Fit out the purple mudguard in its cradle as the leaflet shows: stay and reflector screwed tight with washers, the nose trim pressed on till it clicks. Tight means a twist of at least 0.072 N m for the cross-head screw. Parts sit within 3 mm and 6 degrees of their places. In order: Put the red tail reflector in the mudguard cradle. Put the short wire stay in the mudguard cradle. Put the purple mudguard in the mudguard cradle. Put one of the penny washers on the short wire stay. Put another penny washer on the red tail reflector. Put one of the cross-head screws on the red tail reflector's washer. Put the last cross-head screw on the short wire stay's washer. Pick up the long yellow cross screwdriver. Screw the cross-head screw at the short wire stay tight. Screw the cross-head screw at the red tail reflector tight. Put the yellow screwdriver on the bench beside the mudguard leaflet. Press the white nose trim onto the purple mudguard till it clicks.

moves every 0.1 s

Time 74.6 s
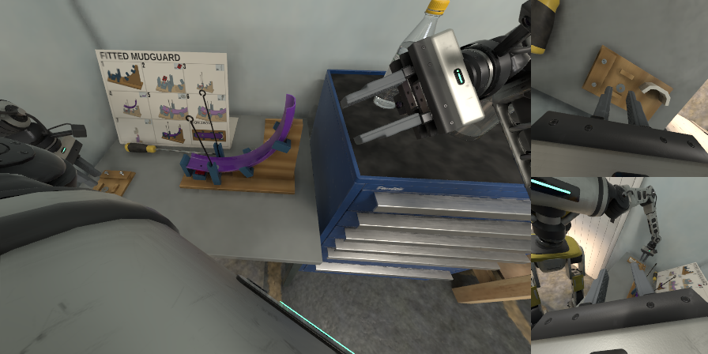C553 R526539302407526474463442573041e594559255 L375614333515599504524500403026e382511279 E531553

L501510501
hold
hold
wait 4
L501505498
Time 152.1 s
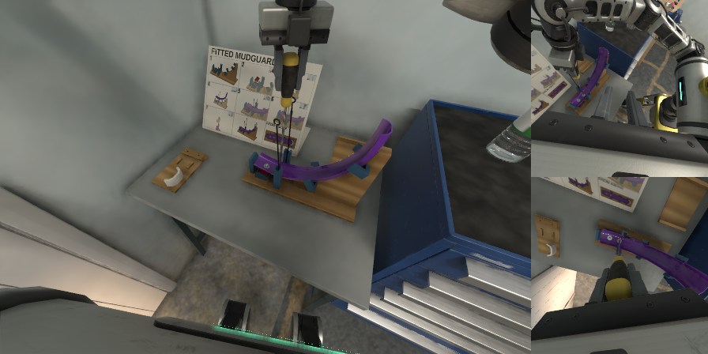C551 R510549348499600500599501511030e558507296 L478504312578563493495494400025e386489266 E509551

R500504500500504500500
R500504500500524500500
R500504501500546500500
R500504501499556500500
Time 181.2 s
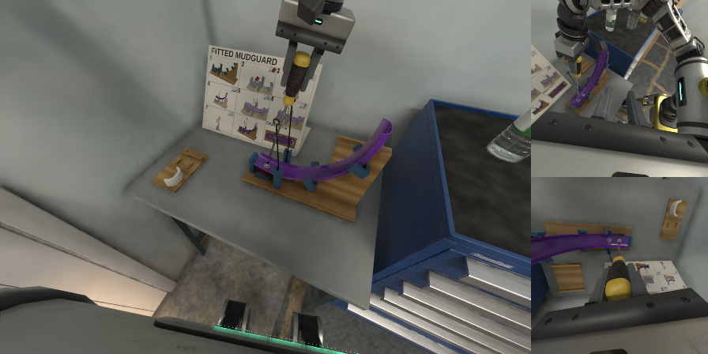C551 R513548348481598509402481502030e573500291 L478503312578563493495494400025e386489266 E509551

R499500500510445495500
R500500500511445495500
R499500500511445495500
R500500499511445495500
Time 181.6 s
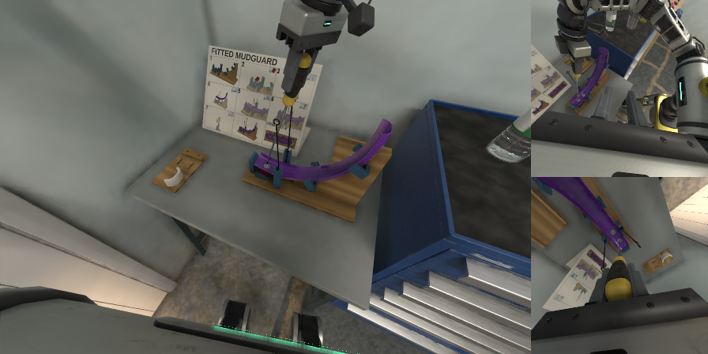C551 R513548348481598509433494426030e574504292 L478504312578563493495494400025e386489266 E509551

R500500499511445495500
R500500500511445495500
R500500500510445495500
R500500500510446495500e500501500
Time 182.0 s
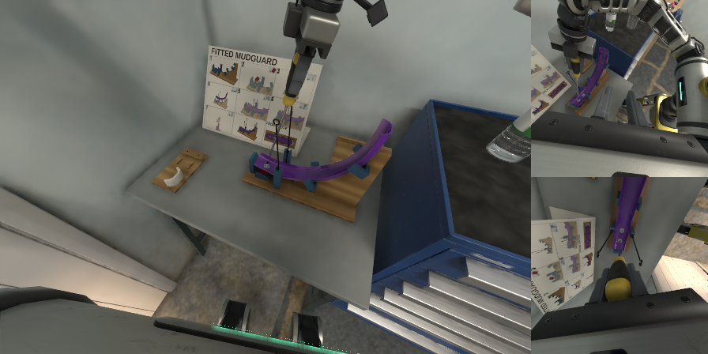C551 R513548348481598509510511401030e574507293 L478504312578563493495494400025e386489266 E509551

R500500499511446495500
R500499499511445495500
R500500500511445495500
R500500500511445495500
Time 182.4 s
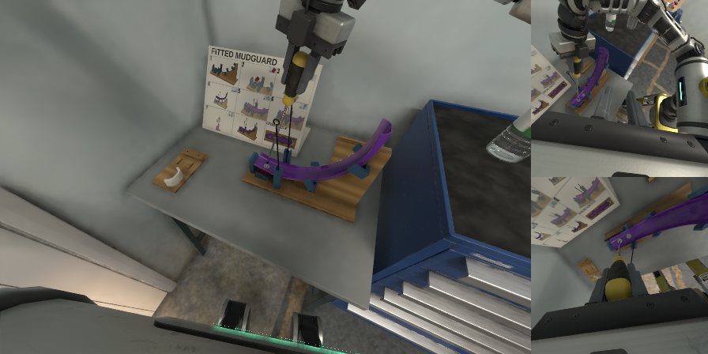C551 R513548348481598509580521444030e574508294 L478504312578563493495494400025e386489266 E509551

R500500499511445495500
R501500500510449495500
R501500500506469497500
R500500500502489499500
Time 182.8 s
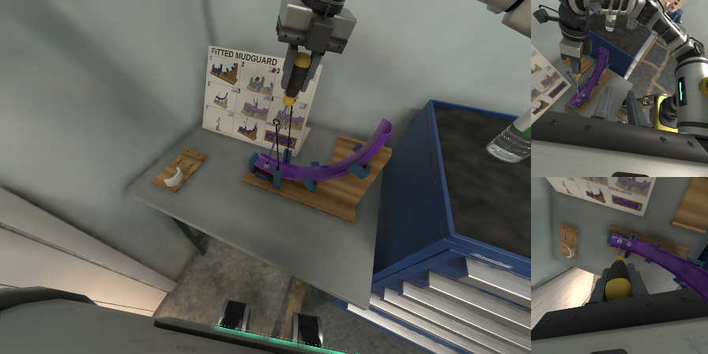C551 R513548347481598509598518510030e575511294 L478504312578563493495494400025e386489266 E509551

hold
hold
R500500500
R500501500
R500503500
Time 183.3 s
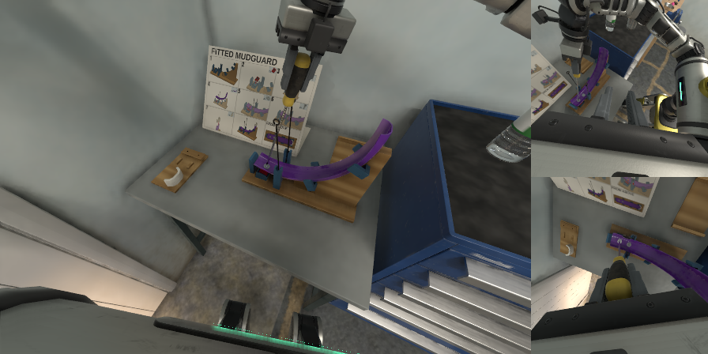C551 R513549347481598509598518512030e575511294 L478504312578563493495494400025e386489266 E509551

R500505500
R499505500
R499504500499504500500
R499504500495524502500
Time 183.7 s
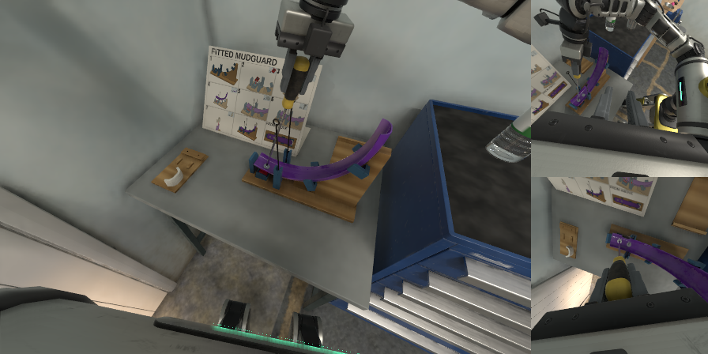C551 R512550347481598509598519505030e575511295 L478504312578563493495494400025e386489266 E509551

R499504501491545504500
R499504501489554505500
R499504501489556505500
R499504501489557505500e499493498
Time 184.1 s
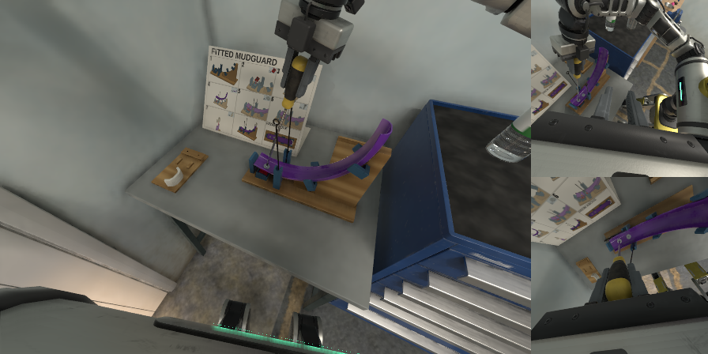C551 R512550348481598509569520430030e575510294 L478504312578563493495494400025e386489266 E509551

R499504501489557505500
R499504501489557505500
R499504501489556505500
R499504501489556505500
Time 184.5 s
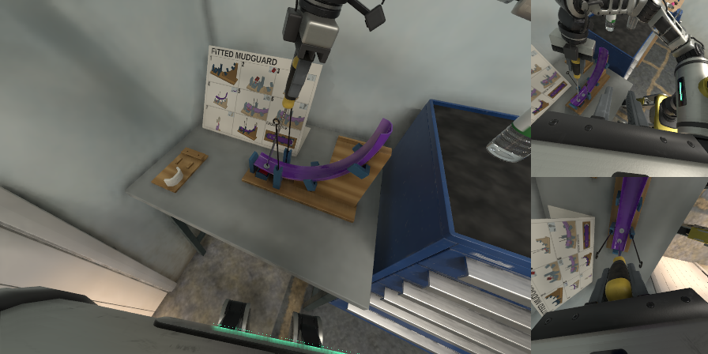C551 R512550348481598509491507401030e574507294 L478503312578563493495494400025e386489266 E509551

R499504501489557505500
R499504501489557505500
R499504501489557505500
R499504501489557505500e498492498
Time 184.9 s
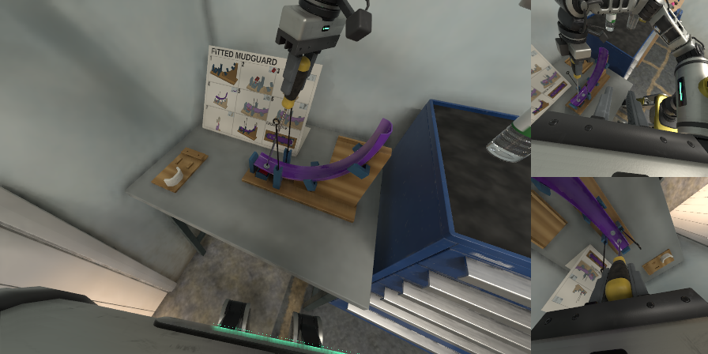C551 R512550348481598508419489443030e574505293 L478503312578563493495494400025e386489266 E509551

R499504501489556505500e499491497
R499504501489556505500e499492497
R499504501489557505500
R499504501489557505500
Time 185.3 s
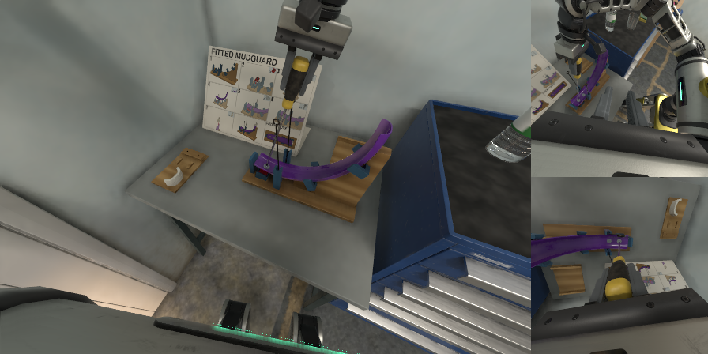C551 R512550348481598508406479525030e573501292 L478504312578563493495494400025e386489266 E509551

R500504501489557505500
R500504500489557505500
R499504500489556505500
R499504500489556505500
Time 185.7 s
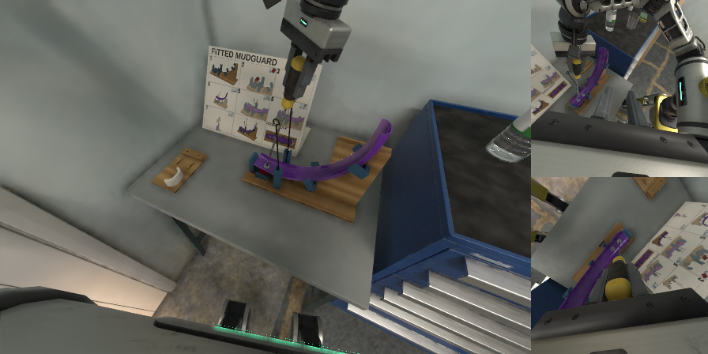C551 R513550348480598509459484590030e572498290 L478504312578563493495494400025e386489266 E509551

R499504501490553505500
R499504501494533503500
R499503501498512501500
hold
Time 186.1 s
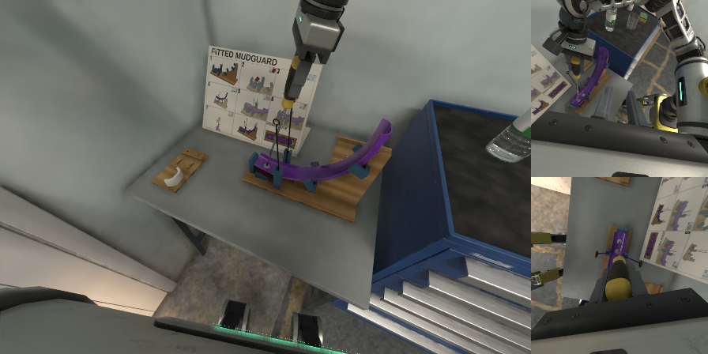C551 R513550348480598509498491600030e572496289 L478504312578563493495494400025e386489266 E509551

hold
R500499500501495500500
R501495500503486499500
R500494500506469497500
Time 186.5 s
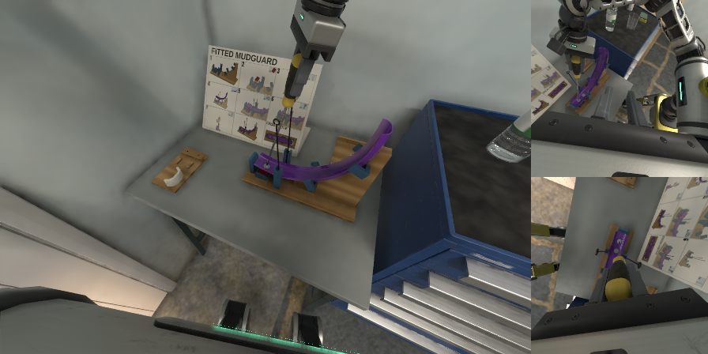C551 R513549348480598509482488598030e572496289 L478504312578563493495494400025e386489266 E509551

R500496500509454496500
R500500500511447495500e503506502
R500500501511446495500
R500499500511445495500
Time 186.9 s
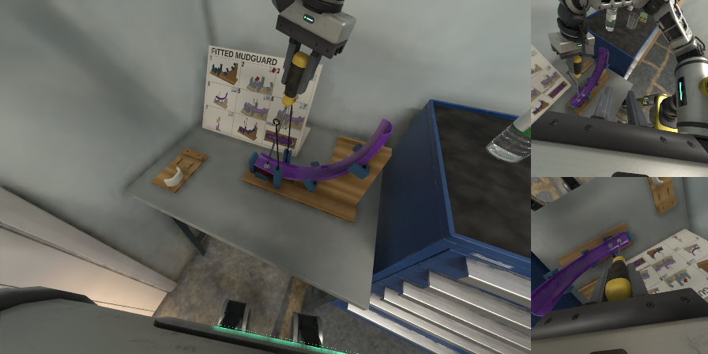C551 R513548348481598508417479552030e573498290 L478504312578563493495494400025e386489266 E509551

R499500500511445495500
R500500500511445495500
R500500500511445495500
R500500500511446495500
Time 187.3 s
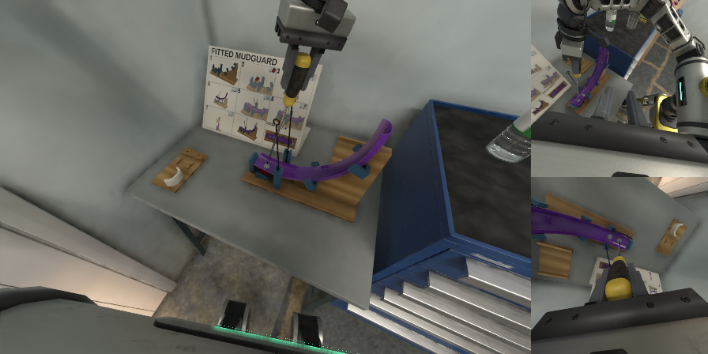C551 R513548348481598509406484470030e574502292 L478504312578563493495494400025e386489266 E509551

R499500500510446495500
R499500500510445495500
R499500500511445495500e501502500
R500500499511445495500
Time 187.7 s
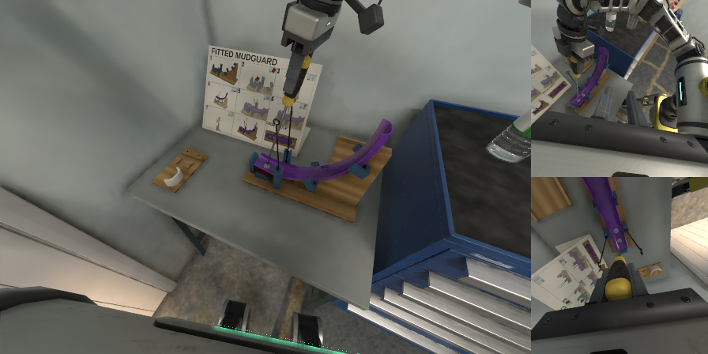C551 R512548348481598509459500409030e573505293 L478504312578563493495494400025e386489266 E509551

R500499499511445495500
R500500500510445495500
R500500500510446495500
R500500500511446496500
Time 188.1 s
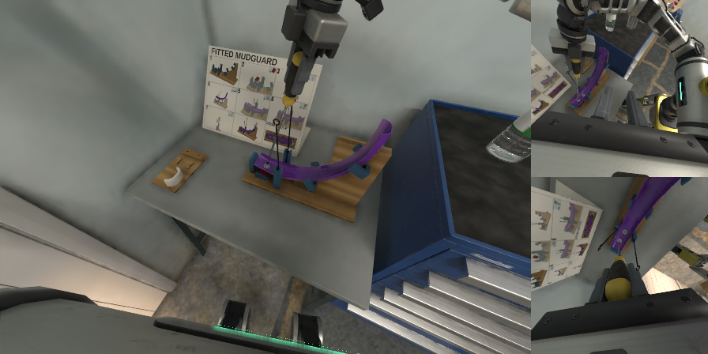C551 R512548348481598509540516410030e574507294 L478504312578563493495494400025e386489266 E509551

R501500499511445495500
R501500499511445495500
R499500500511445495500
R500500500511445495500
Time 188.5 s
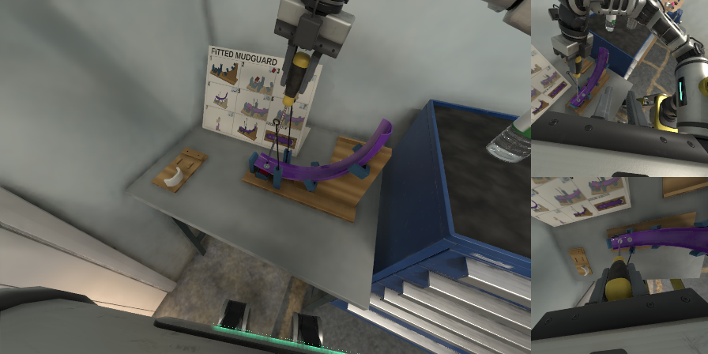C551 R512548347481598509594521473030e575510294 L478504312578563493495494400025e386489266 E509551

R500500500510449495500
R501500500506469497500
R500500500502489499500
hold
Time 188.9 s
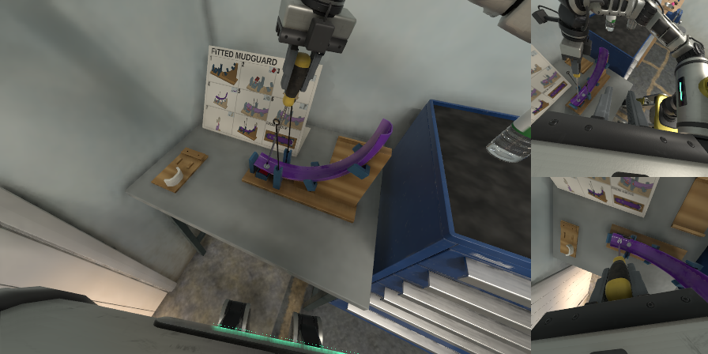C551 R513548347481598509598518512030e575512294 L478504312578563493495494400025e386489266 E509551

hold
R500500499
R500501499
R500503500
R499505500
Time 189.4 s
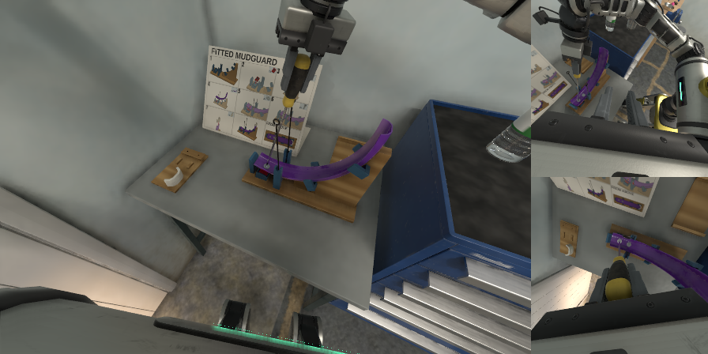C551 R513549347481598509598518512030e575512295 L478504312578563493495494400025e386489266 E509551

R499505500
R499504500499504500500
R499504501495524502500
R499504501491545504500e499495499
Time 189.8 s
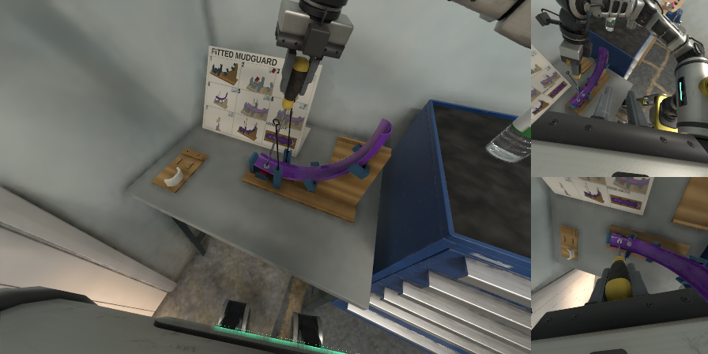C551 R512550347481598509598520496030e575512295 L478504312578563493495494400025e386489266 E509551

R499504501489554505500e500493498
R499504500489556505500
R499504501489557505500
R499504501489557505500
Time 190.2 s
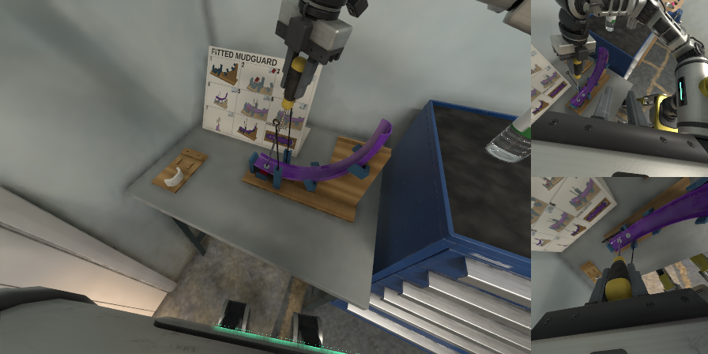C551 R512550347481598509561519423030e574509294 L478504312578563493495494400025e386489266 E509551

R499504501489557505500
R499504501489556505500
R499504501489556505500
R499504501489557505500
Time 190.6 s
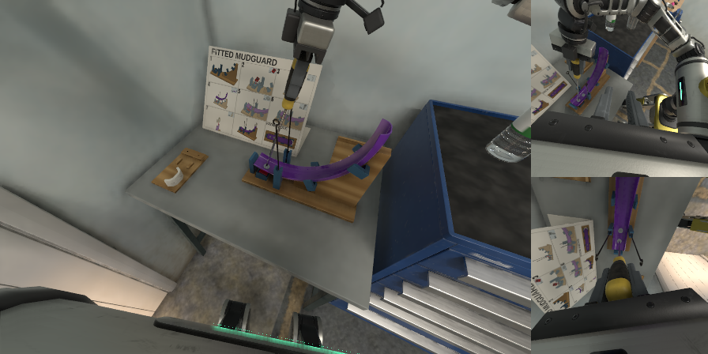C551 R512550348481598509480505402030e574507294 L478504312578563493495494400025e386489266 E509551

R499504501489557505500
R500504501489557505500e500493497
R500504501489557505500e499492497
R500504501489557505500e499493498
